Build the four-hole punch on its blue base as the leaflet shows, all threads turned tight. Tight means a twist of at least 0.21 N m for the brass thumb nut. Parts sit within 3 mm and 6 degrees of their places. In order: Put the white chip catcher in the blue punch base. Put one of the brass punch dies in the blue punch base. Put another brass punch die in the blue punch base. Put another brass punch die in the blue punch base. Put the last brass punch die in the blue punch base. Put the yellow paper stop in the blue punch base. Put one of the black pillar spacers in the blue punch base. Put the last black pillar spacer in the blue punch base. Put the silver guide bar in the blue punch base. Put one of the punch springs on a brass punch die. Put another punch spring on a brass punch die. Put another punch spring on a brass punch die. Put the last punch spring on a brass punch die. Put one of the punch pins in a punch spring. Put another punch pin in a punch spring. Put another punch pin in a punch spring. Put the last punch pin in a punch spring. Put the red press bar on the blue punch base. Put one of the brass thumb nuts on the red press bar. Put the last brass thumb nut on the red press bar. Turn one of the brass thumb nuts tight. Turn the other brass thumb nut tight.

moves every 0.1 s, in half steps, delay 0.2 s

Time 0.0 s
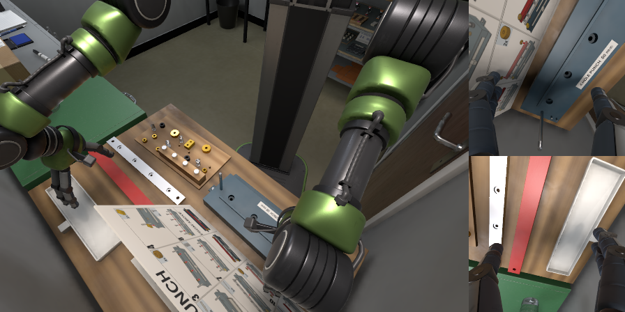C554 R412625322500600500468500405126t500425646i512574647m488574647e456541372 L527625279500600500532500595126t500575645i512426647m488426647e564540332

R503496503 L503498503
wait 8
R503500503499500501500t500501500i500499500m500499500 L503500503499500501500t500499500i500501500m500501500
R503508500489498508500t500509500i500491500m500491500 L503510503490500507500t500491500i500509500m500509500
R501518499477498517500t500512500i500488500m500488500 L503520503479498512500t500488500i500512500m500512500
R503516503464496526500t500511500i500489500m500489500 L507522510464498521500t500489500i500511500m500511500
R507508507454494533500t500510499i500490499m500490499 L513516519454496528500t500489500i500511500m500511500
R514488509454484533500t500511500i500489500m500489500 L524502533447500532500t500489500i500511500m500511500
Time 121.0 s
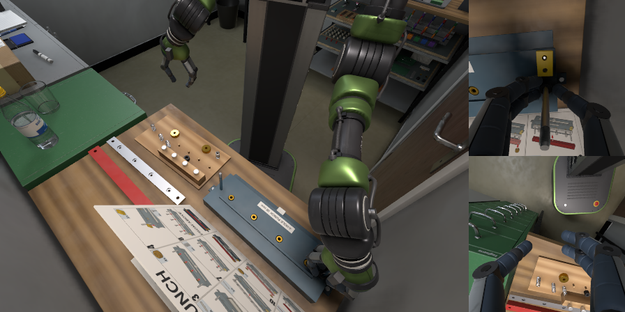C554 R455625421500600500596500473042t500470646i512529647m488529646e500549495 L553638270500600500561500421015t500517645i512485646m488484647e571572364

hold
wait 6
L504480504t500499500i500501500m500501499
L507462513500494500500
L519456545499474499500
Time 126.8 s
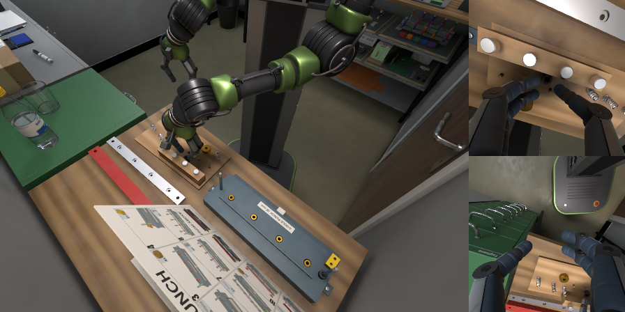C554 R455625421500600500596500473042t500470646i512529647m488529646e500549495 L466640353500600500409500541020t500519646i512482647m488482646e559574384

hold
hold
hold
L501500501
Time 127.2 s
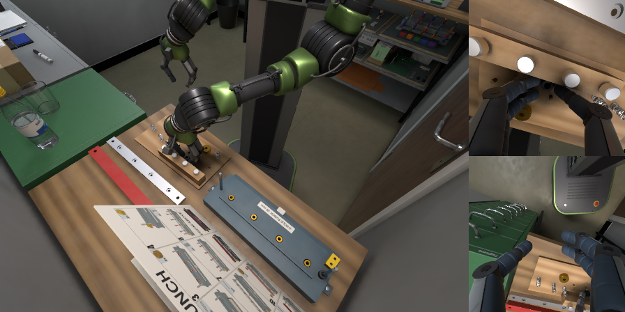C554 R455625421500600500596500473042t500470646i512529647m488529646e500549495 L466645353500600500409500541020t500519646i512482647m488482646e558574384

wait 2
Lt500496500i500504500m500503500
Lt500495500i500505500m500504500
Lt500495500i500505500
Lt500495500i500505500m500504500
Lt500499500i500500499m500504501
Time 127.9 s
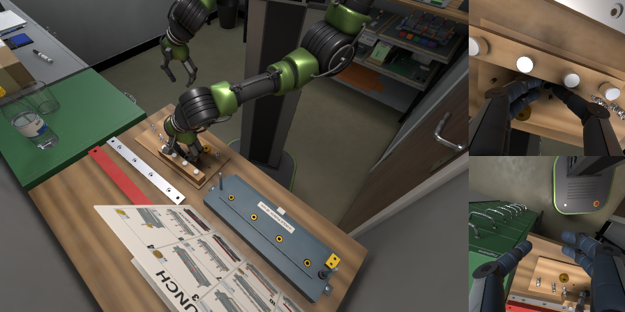C554 R455625421500600500596500473042t500470646i512529647m488529646e500549495 L466645353500600500409500541014t500516646i512485647m488485646e558574384

Li500500499m500504500
Lt500500499m500505500
Lm500506500
hold
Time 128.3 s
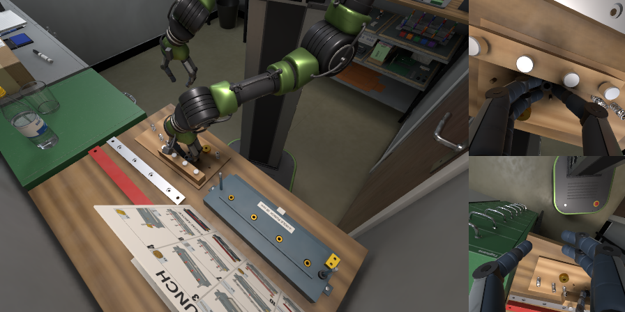C554 R455625421500600500596500473042t500470646i512529647m488529646e500549495 L466645353500600500409500541012t500515646i512485647m488489647e558574384

Lm500505500
Lt500498499m500500499
L503490500
L504480499500498500500t500498500i500502500
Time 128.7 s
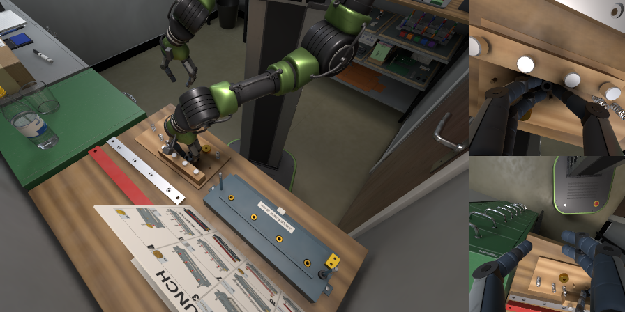C554 R455625421500600500596500473042t500470646i512529647m488529646e500549495 L466645353500600500409500541009t500516645i512485646m488493647e558574384

L517462492500488500500
L534448483500476500500
L554434470500472500500i500502499
L568424456500474500500m500501500
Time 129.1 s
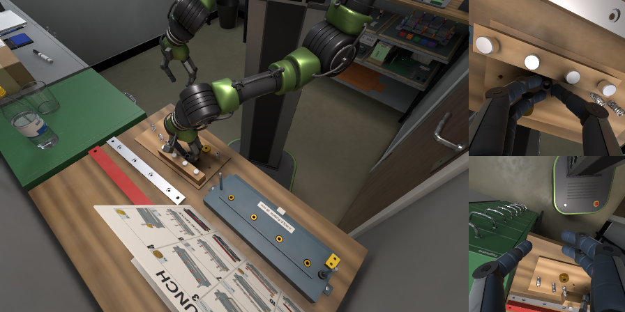C554 R455625421500600500596500473042t500470646i512529647m488529646e500549495 L467642353500600500408500539009t500515645i512485647m488493646e559574384

L573418443
L571416436500494500500
L569418430500506500500
L566422422500512500500
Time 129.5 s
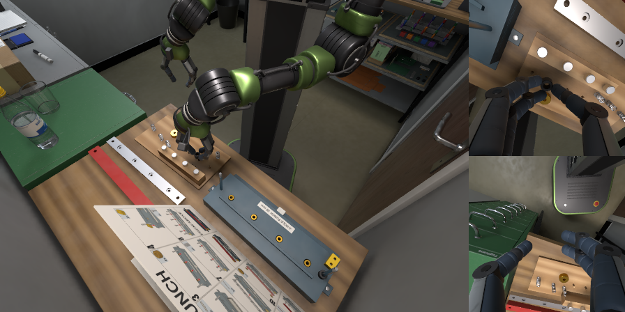C554 R455625421500600500596500473042t500470646i512529647m488529646e500549495 L478629345500600500403500526008t500515646i512485647m488493646e567576387

L565430417500514500500
L562442414500514497500
L550466428500510497500
L537488450
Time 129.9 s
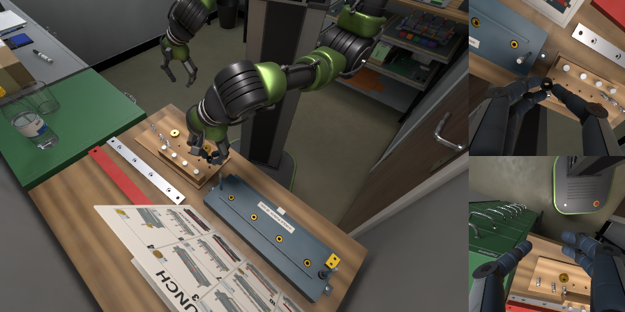C554 R455625421500600500596500473042t500470646i512529647m488529646e500549495 L488617333499600500405499531008t500515646i512485646m488493646e569576384

L522500471
hold
hold
L501502501
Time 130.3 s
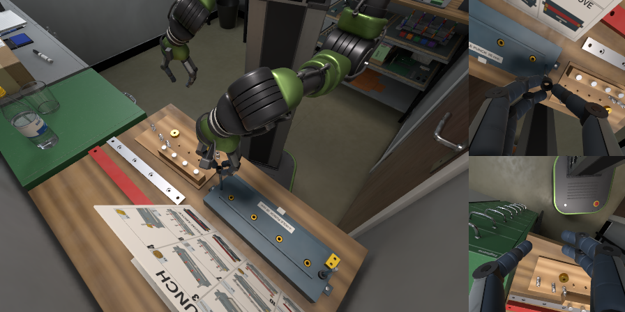C554 R455625421500600500596500473042t500470646i512529647m488529646e500549495 L494614324500600500406500534008t500515646i512485646m488493646e568576380

hold
hold
hold
hold
hold
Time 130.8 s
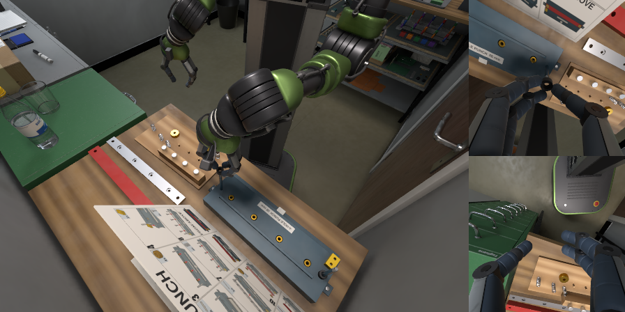C554 R455625421500600500596500473042t500470646i512529647m488529646e500549495 L494615324500600500406500534008t500515646i512485646m488493646e568576380

hold
L501508501
L500516503
L500526503
L501534501
L501550501
L501568501
